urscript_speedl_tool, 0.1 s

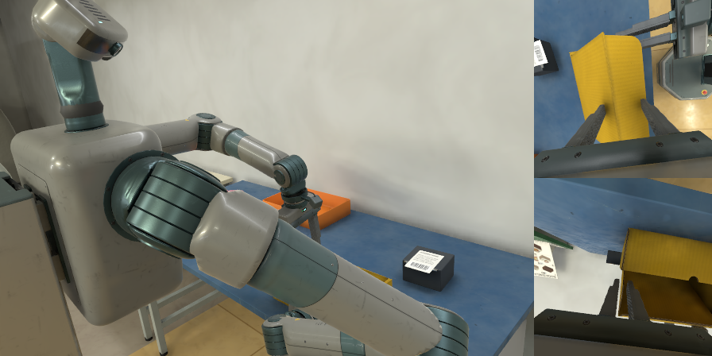R 147 631 898, 70 17 69, -70 2 71, 18. L 50 567 1015, 10 99 9, -72 13 -69, 82. Base. Camera 751, -3 31 95, 99 11 0

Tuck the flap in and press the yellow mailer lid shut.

speedl(in_tool([-0.023, -0.103, -0.023, 0.02, 0.60, -0.20]), a=5) # right
rq_move(226) # right
speedl(in_tool([0.000, 0.000, 0.000, 0.00, 0.00, 0.00]), a=5) # left
rq_move(93) # left
set_base([0.000, 0.000, 0.00])
